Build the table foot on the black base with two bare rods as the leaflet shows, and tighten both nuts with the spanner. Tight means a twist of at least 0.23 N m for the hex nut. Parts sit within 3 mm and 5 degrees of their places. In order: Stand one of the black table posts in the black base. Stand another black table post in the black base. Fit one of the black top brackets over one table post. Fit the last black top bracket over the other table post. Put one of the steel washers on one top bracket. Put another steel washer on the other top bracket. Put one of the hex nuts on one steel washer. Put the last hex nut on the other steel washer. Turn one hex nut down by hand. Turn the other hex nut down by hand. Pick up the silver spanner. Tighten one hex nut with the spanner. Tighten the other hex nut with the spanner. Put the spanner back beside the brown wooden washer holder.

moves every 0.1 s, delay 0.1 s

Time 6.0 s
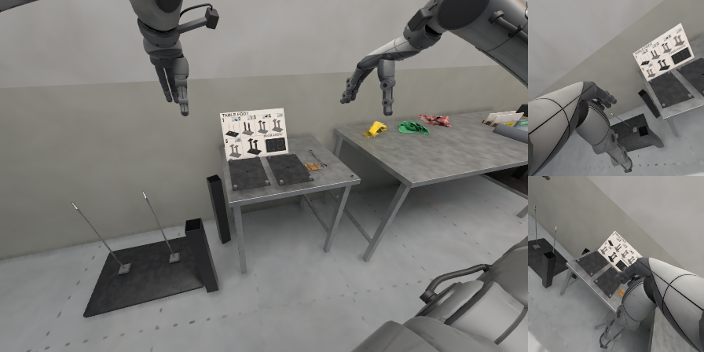C536 R562531376500600500454500589104t509490633i525612635m507613635r489613631e629530306 L448530374500600500546500411104t509510633i525388635m506387635r489387631e406498283 E473536

L499498499
hold
hold
hold
hold
R499498498 L501501498500500498500
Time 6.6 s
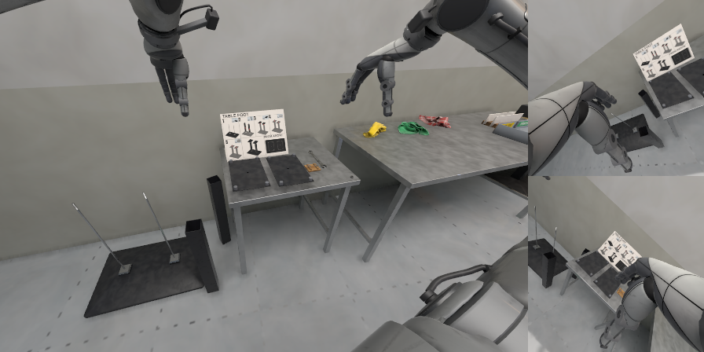C536 R562531376500600500454500589104t509490633i525612635m507613635r489613631e629530306 L448530374500600500546500411104t509510633i525388635m506387635r489387631e406497283 E473536

L505507498500499493500
L510513498500498487500
L515517497499497481500e489517504
L520520495497495475500e486521504
L525521493495493468500e482528505
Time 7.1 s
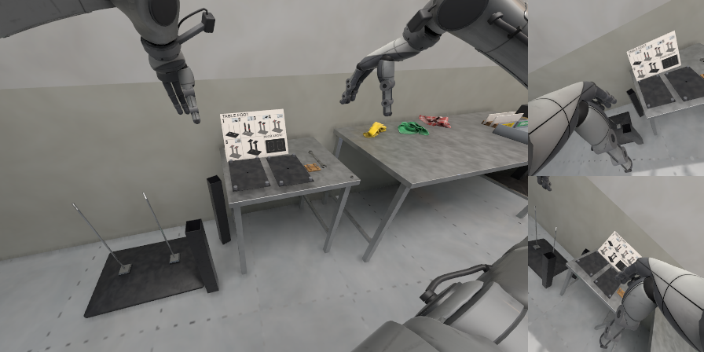C536 R562531376500600500454500589104t509490633i525612635m507613635r489613631e629529306 L455536373522597499548488413104t509510633i525388635m506387635r489387631e402502284 E473536

L527519491493490462500e478534504
L527515489490486456500e474542502
L525508488485483452500e472549499
L518500488480480447500e471552496
L509492489474477444500e470556491
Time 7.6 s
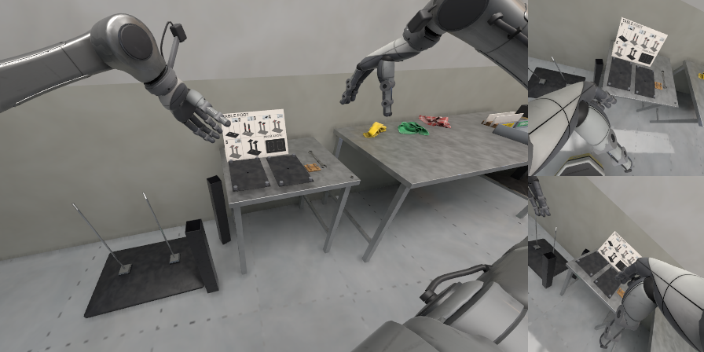C536 R562531376499600500454500589104t509490633i525612635m507613635r489613631e629530306 L472543369584554499539437432104t509510633i525388635m506387635r489387631e389520285 E473536

L495486492468475441500e470560486
L480484496462474439500e471565482
L462486500455474437500e473567476
L446492504450476435500e475567469
L432504506446478434500
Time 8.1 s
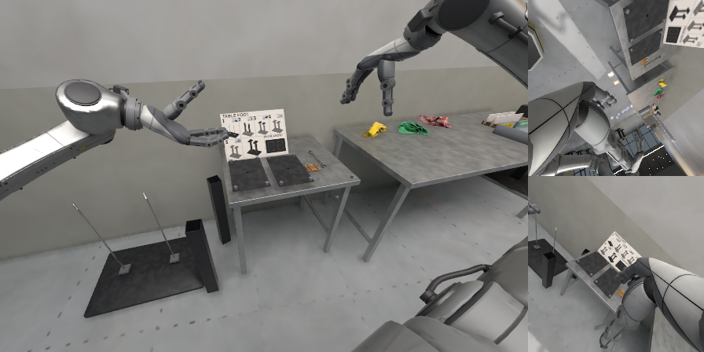C536 R562531376499600500454500589104t509490633i525612635m507613635r489613631e630530306 L463532369582462544460409497104t509510633i525388635m506387635r489387631e373551275 E473536

L423519505444482434500
L418534502444485433500
L417550497444487432500
L421563489445489432500
L431572481447491433500
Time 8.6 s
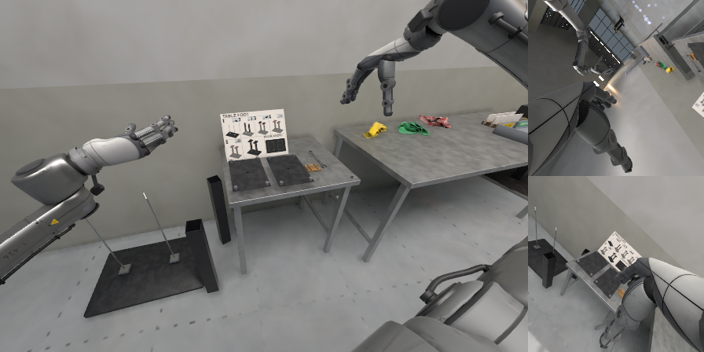C536 R562531376499600500454500589104t509490633i525612635m507613635r489613631e630530306 L418550373513488598405526516104t509510633i525388635m506387635r489387631e363582252 E473536

L441577473450492435500
L452579467454492437500
L463577461457492440500
L474573457460492443500
L484566455464492448500
